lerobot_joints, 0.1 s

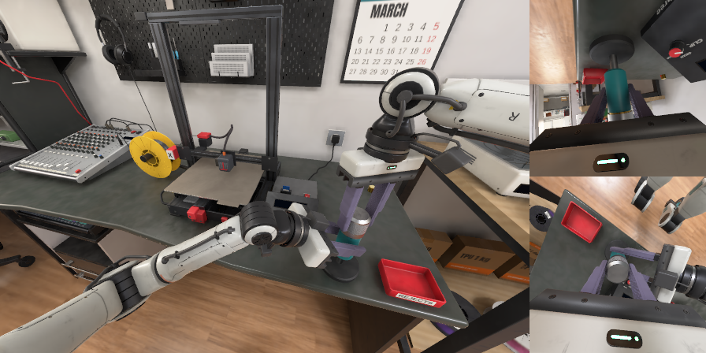R joints 108 29 -92 92 -74 96 -142, 467 -114 900, 0 1 -100, -43 90 1, 50. L joints 43 19 -53 114 45 -57 6, 472 -122 830, 40 -78 -48, 89 45 0, 47. Torso joints 211. Base. Camera 157 20 1200, 81 19 -55, 22 -97 0
{"right_j1.pos": 108.0, "right_j2.pos": 28.9, "right_j3.pos": -92.2, "right_j4.pos": 91.7, "right_j5.pos": -73.7, "right_j6.pos": 95.8, "right_j7.pos": -141.9, "right_grip.pos": 39, "left_j1.pos": 42.6, "left_j2.pos": 19.1, "left_j3.pos": -53.4, "left_j4.pos": 113.5, "left_j5.pos": 44.6, "left_j6.pos": -57.2, "left_j7.pos": 6.5, "left_grip.pos": 37, "t1.pos": 211.4, "forward.pos": 0.0, "left.pos": 0.0, "turn_left.pos": 0.0}

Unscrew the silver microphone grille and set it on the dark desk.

{"right_j1.pos": 108.0, "right_j2.pos": 28.4, "right_j3.pos": -92.1, "right_j4.pos": 91.5, "right_j5.pos": -74.0, "right_j6.pos": 96.1, "right_j7.pos": -143.6, "right_grip.pos": 48, "left_j1.pos": 42.6, "left_j2.pos": 19.3, "left_j3.pos": -53.4, "left_j4.pos": 113.6, "left_j5.pos": 44.8, "left_j6.pos": -57.0, "left_j7.pos": 6.3, "left_grip.pos": 27, "t1.pos": 211.4, "forward.pos": -0.2, "left.pos": 0.0, "turn_left.pos": 0.0}
